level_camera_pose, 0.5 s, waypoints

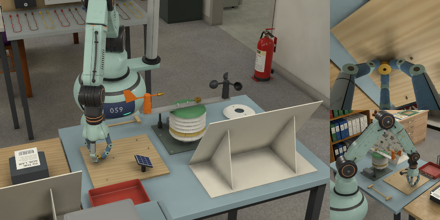R -247 954 1345, 0 100 -1, 78 -1 -62, 21, tips 0 -20 147, 16 9 147, -16 9 146. Base. Camera 979, 0 49 87, 100 0 0
R438738586500600499578499438021t500500500i500500500m500500500 B500500500

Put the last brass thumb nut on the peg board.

R438738586500600499578499438036t500494500i507504500m493503500
